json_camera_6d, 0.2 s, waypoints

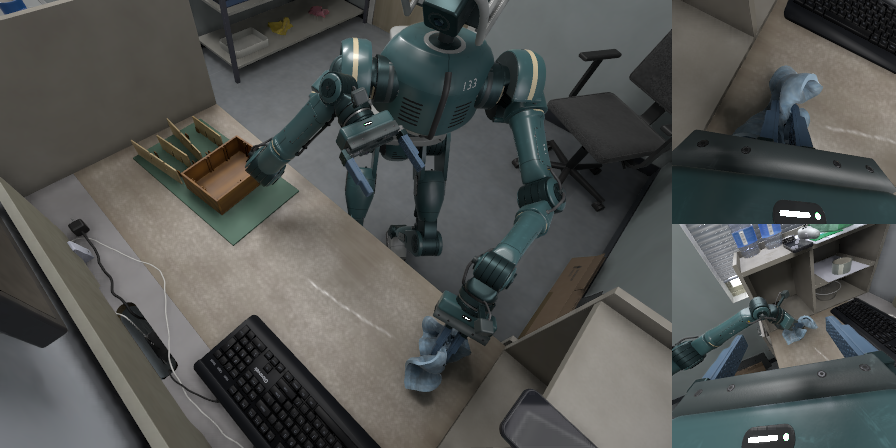R 108 -89 644, 49 85 -18, -85 43 -30, 110. L 221 269 718, -38 86 34, -85 -47 24, 13. Base. Camera 812, 6 -55 -83
{"right": {"position": [0.108, -0.089, 0.644], "rotation": [0.185, -0.300, -0.936, -0.851, 0.428, -0.305], "gripper": 0.110}, "left": {"position": [0.221, 0.269, 0.718], "rotation": [-0.366, 0.195, -0.910, -0.850, -0.468, 0.242], "gripper": 0.013}, "base": [0.000, 0.000, 0.000]}

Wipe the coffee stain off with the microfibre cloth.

{"right": {"position": [0.108, -0.089, 0.644], "rotation": [0.184, -0.300, -0.936, -0.851, 0.428, -0.305], "gripper": 0.110}, "left": {"position": [0.231, 0.303, 0.731], "rotation": [-0.322, 0.209, -0.924, -0.880, -0.425, 0.211], "gripper": 0.007}, "base": [0.000, 0.000, 0.000]}
